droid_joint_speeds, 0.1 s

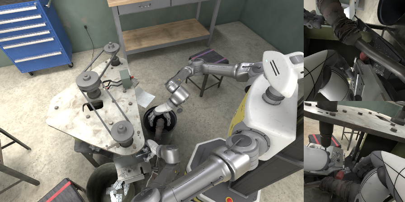R joints 65 26 -56 111 -135 78 -109, 491 132 755, -12 28 -95, 92 39 0, 83, tips 11 2 134, 25 101 135, 6 101 135, -11 102 131. L joints 68 74 -123 134 -22 -70 69, 515 310 663, 49 51 -71, -74 67 -3, 27, tips 15 -19 123, 17 -77 124, 7 -48 68, -12 -46 60. Torso joints 517. Camera 238 599 1634, 34 -53 -78, -87 -49 -5

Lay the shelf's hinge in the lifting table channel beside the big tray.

[0.00, 0.00, 0.00, 0.00, 0.00, 0.00, 0.00, 0.20, 0.000, 0.000, 0.000, 0.000, 0.000, 0.000, 0.000, 0.000, 0.000, 0.000, 0.000, 0.000, -0.08, 0.01, 0.01, -0.20, -0.17, 0.16, 0.05, 0.89, 0.000, 0.000, 0.000, 0.000, 0.000, 0.000, 0.000, 0.000, 0.000, 0.000, 0.000, 0.000, 0.000]
